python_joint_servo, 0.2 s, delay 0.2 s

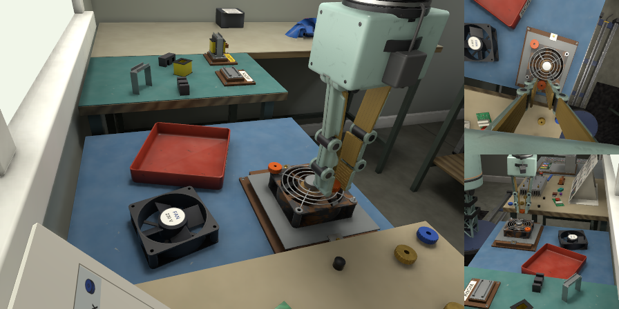R joints -48 54 98 -2 29 41, 577 596 125, 0 -2 -100, 14 -99 2, 24. Torso joints 162. Camera 266 866 413, 78 -25 -57, -27 -96 6
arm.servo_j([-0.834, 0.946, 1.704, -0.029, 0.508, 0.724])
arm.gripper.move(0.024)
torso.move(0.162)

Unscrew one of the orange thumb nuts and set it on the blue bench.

arm.servo_j([-0.886, 0.989, 1.574, -0.011, 0.582, 1.329])
arm.gripper.move(0.019)
